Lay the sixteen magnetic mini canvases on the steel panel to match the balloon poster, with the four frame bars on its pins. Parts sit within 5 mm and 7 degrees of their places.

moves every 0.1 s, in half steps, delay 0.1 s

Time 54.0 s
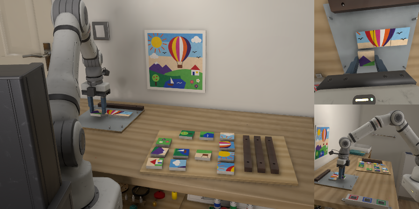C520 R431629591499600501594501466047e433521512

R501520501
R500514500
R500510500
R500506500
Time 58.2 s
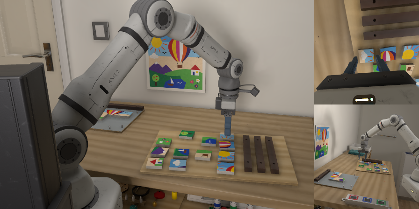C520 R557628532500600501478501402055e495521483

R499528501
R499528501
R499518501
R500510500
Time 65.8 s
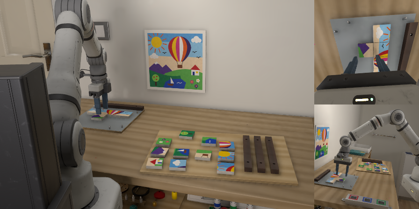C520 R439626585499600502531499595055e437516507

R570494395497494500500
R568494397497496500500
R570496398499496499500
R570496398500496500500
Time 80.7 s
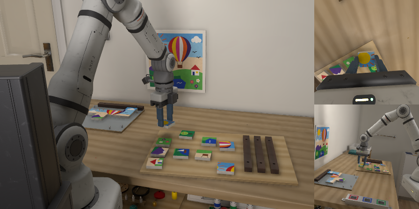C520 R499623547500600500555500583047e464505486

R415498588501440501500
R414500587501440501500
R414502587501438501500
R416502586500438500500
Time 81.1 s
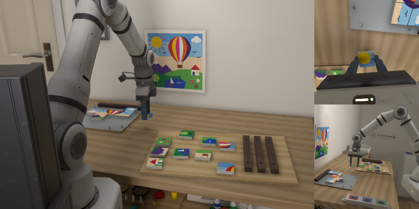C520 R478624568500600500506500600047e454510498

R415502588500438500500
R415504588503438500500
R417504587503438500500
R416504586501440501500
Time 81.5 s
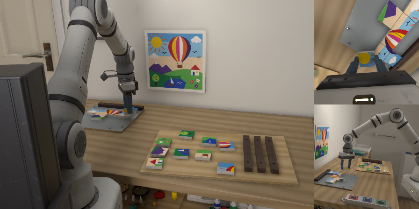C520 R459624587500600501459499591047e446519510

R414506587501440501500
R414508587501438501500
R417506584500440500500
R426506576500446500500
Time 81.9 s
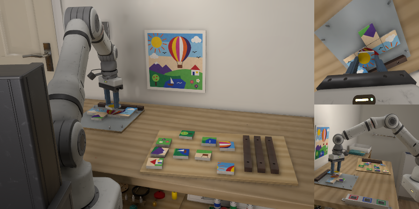C520 R440625606499600500422499563047e437533522

R439506564501454501500
R456506546501468501500
R470504530501480501500
R485502514501490501500
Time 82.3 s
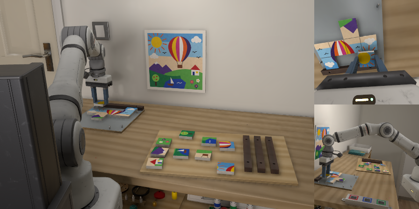C520 R429627617499600500408499538047e433543528

R496500504
hold
hold
hold
hold
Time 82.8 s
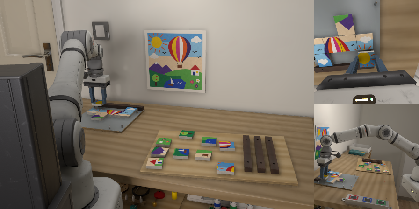C520 R427627619499600501406498534047e432546529

R500508500500498497500
R500514500
R500514500500500500500
R501510501
R501512501
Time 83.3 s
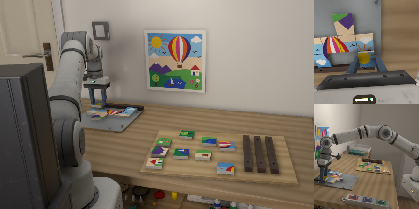C520 R427629619499600501406499534047e432547529

R500516500
R500516500
R500510500
R500504500
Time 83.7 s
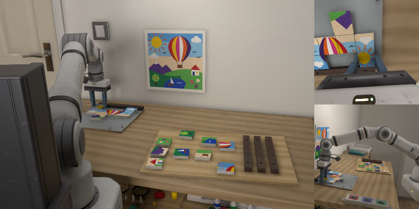C520 R427633620499600501406499534047e432549530

hold
hold
R500500500500500500510
R500500500500500500508
hold
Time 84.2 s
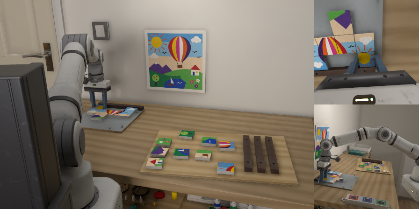C520 R427633620499600501406499534047e432549530

hold
R499490499
R499476499
R503470492500502500500
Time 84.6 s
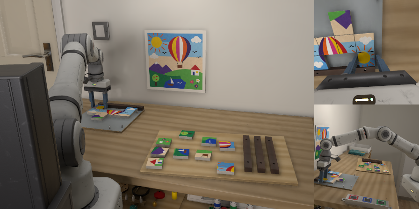C520 R427632620499600501406499534055e432548530

R511478479500506500500
R520486460500512500500
R531486439500518500500
R542486418500524500500
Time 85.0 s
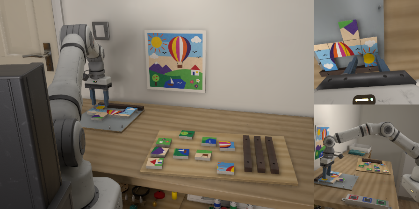C520 R431627611499600501409499542055e434536524

R548488402500528500500
R550490392500530500500
R553492389500532500500
R554494391497534500500
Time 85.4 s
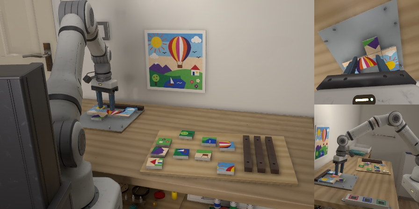C520 R442625589499600502421498561055e439518509

R554494391497534500500
R551496390497532500500
R553496389499532499500
R554498391499532499500
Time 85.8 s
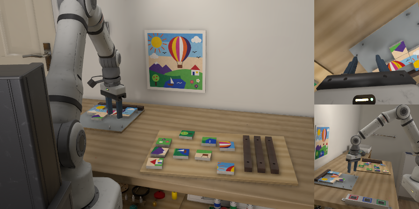C520 R453624568499600501436499577055e443509498

R553498392500532500500
R553500392499532501500
R553500392497532500500
R553500392499532499500
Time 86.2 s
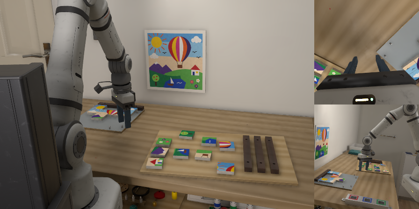C520 R466624542499600501460499592055e448498480

R551502390499532499500
R553504389499532499500
R553504392499532499500
R554504393500532500500
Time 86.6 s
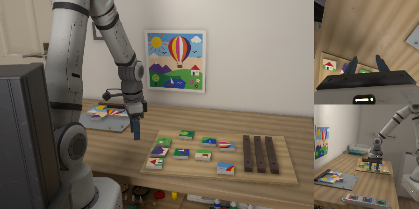C520 R478625518500600501483499599055e451493467

R554506393499534501500
R551506399497530500500
R543506411499526499500
R535506432499520499500
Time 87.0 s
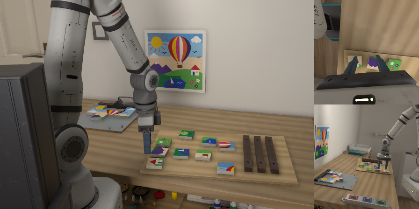C520 R488627496500600502506498600055e453491457

R525506453499514499500
R517506474499508499500
R508502488
hold
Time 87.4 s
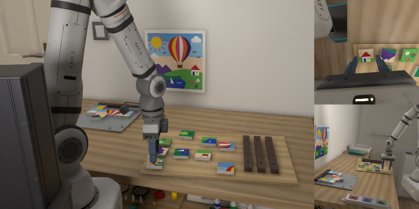C520 R492628489500600501514499599055e454491455

hold
hold
R500516503
R500530503
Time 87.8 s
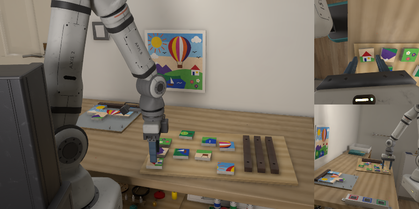C520 R492629489501600501514499599055e455492456

R501530501
R499520499
R499510499
hold
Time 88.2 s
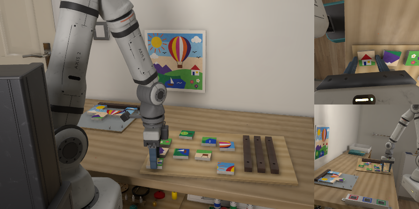C520 R492634489501600501514499599055e459493460

hold
hold
R500500500500500500488
hold
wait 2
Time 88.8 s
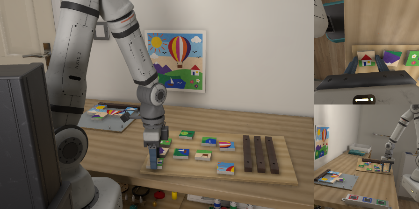C520 R492634489501600501514499599049e459493460

hold
hold
R500490500500500500494
R500474500
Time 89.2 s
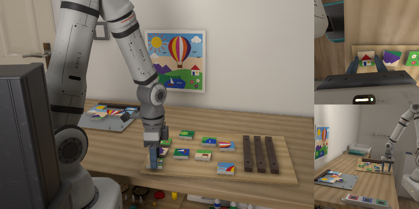C520 R492633489501600501513499599047e459493459

R498468507500504500500
R492472521500512500500
R486480540499522501500
R478484558500532500500
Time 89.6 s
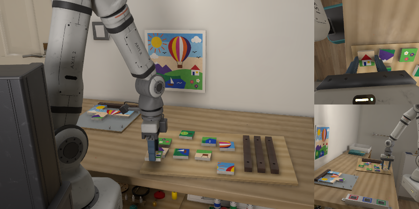C520 R490627494500600500522499597047e454492457

R471486578500542500500
R463488596501552501500
R459490606501558501500
R457492607501558501500
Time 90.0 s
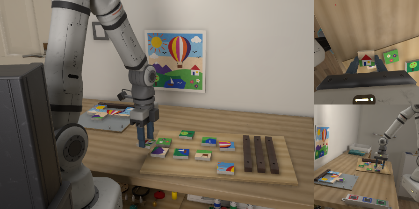C520 R483625514500600500556500583047e452493465

R459496606501558501500
R460498607500560500500
R458500609500560500500
R458502609503560500500
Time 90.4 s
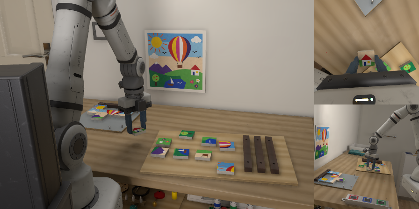C520 R473624537500600500586500551047e451497478

R460502607503560500500
R458504609501560501500
R458506609501558501500
R460508607501558501500
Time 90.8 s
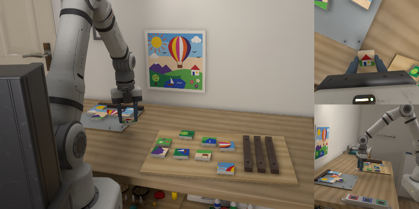C520 R464625560500600500600500509047e448505492

R460510599501556501500
R465510586500548500500
R474508567501538499500
R484508547503528500500
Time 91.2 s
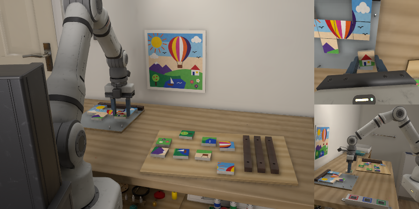C520 R456627579500600500596500473047e445514504

R490506528501516501500
hold
hold
hold
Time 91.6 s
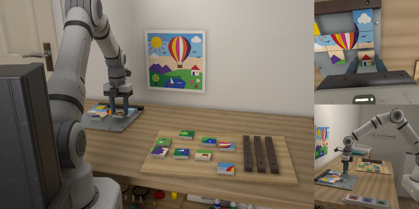C520 R455627583499600501594501466047e445516507

hold
R501510501
R501518501
R501522501
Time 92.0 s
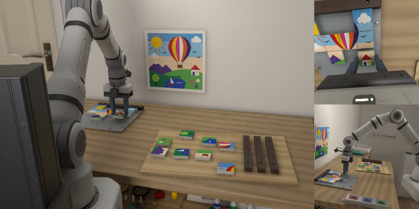C520 R455629583499600501594501466047e445516507

R501520501
R501516501
R499512501
hold
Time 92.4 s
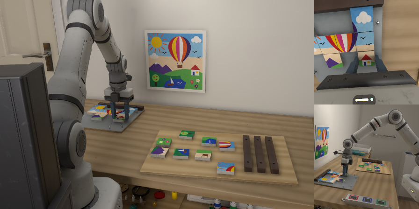C520 R455633583499600501594501466047e446518509

R500500500
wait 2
R500500500500500500510
R500500500500500500508
hold
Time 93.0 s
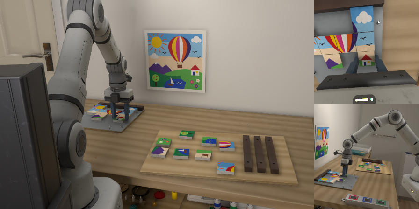C520 R455633583499600501594501466047e446519510

hold
R500496500
R499484499
R500472497
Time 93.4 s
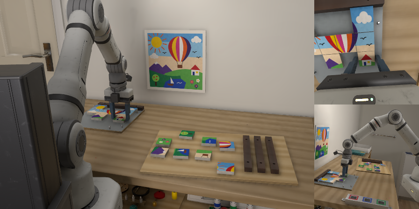C520 R455632583499600501594501466055e445518509

R508470488
R519476477
R532482457500498500500
R544484441500496500500
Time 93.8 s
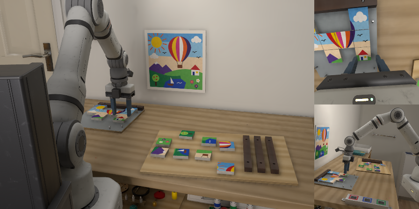C520 R458627580499600501594501466055e446515506

R556486425500496500500
R563488415500496500500
R566492409500494500500
R566496409499494499500
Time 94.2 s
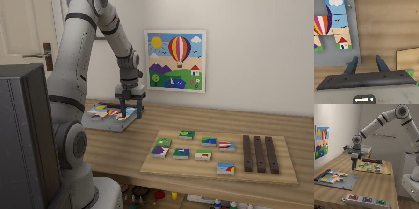C520 R471625563499600501595501470055e451508495

R568498411499496499500
R568502411499496499500
R566504409500494500500
R565508411500494500500
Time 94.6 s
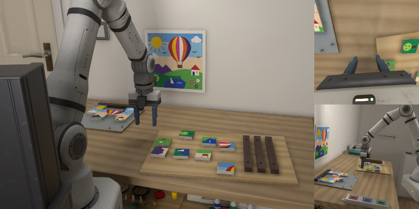C520 R487625541499600501597501474055e458501482

R557510420499496499500
R550510436
R536508453499498499500
R524508467
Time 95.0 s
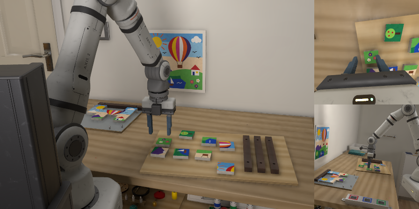C520 R498627527500600501597501476055e462499476

R512504484
hold
hold
R499500501
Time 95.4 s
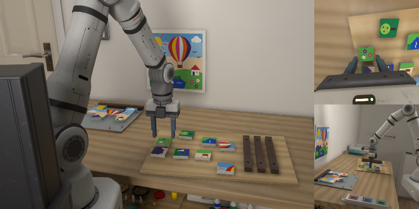C520 R500628525500600501597500477055e463499475

R499504501
R499516501
R500528500
R500528500
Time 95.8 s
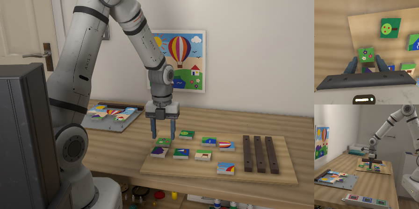C520 R500631525500600501597500476055e465501477

R500520500500498500500
hold
R500502500
hold
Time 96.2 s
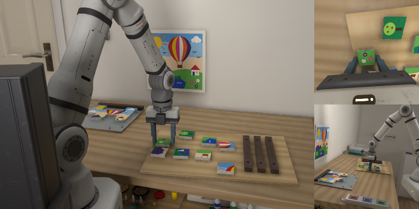C520 R500634525500600501597500477055e466502479

hold
R500500500500500500488
hold
hold
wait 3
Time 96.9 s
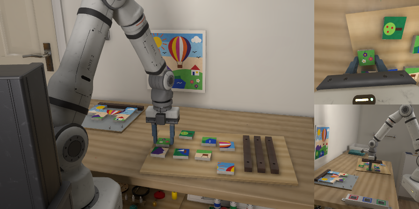C520 R500634525500600501597500477048e466502479

R500490500
R500474500500500500494
R497468503500494500500
R491474508500484500500
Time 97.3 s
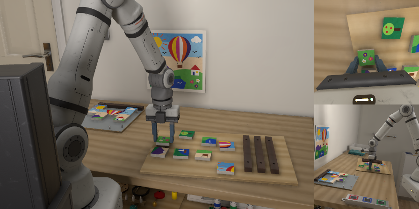C520 R500630525500600501598500478047e464500476

R482480519500468500500
R473484527500452500500
R464488535500436500500
R457488542500422500500
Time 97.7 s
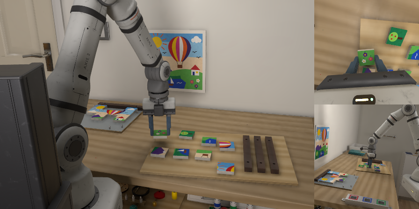C520 R495626529500600501600500506047e460499477

R451490547500414500500
R451492547501412501500
R451496547501410501500
R451498547500410500500
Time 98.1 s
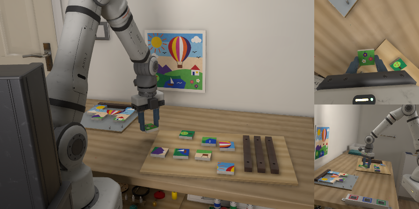C520 R486624538500600501581499559047e456500480

R451498547500412500500
R451498547500412500500
R453500549500412500500
R451502547500412500500
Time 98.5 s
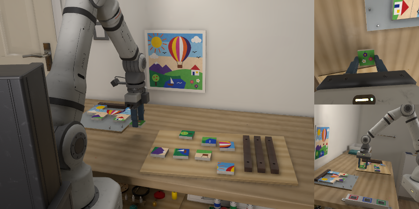C520 R474624550500600501518499598047e451502487

R451502547501410501500
R451504547501410501500
R451506547500412500500
R453508549500412500500
